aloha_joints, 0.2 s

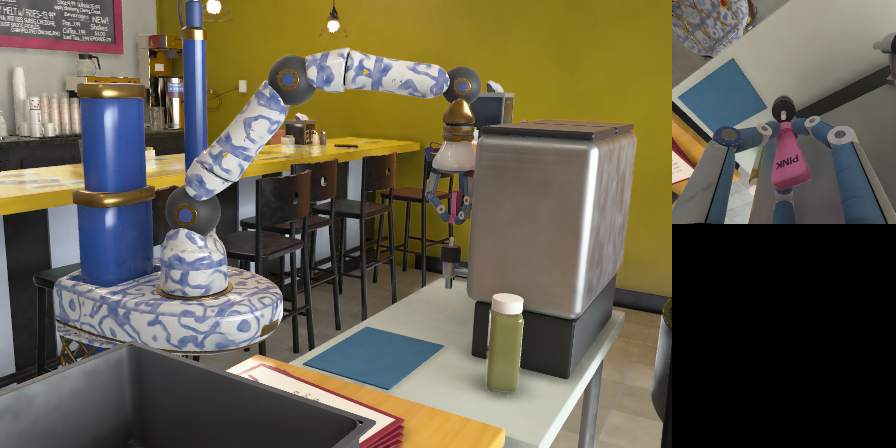R joints -24 31 -4 66 2 83 -6, 553 199 969, 0 0 -100, 89 45 0, 16, tips 0 -13 145, 16 9 145, -15 9 145. Torso joints 394. Base. Camera 962 -1025 1215, -47 86 -21, 87 49 2
[-0.423, 0.545, -0.066, 1.149, 0.035, 1.447, -0.102, 0.12, 0.000, -0.013, 0.145, 0.016, 0.009, 0.145, -0.015, 0.009, 0.145, 0.394, 0.000, 0.000, 0.000]

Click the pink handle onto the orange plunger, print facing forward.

[-0.407, 0.523, -0.043, 1.221, 0.026, 1.378, -0.212, 0.16, 0.000, 0.013, 0.127, -0.021, -0.010, 0.114, 0.021, -0.009, 0.116, 0.394, 0.000, 0.000, 0.000]
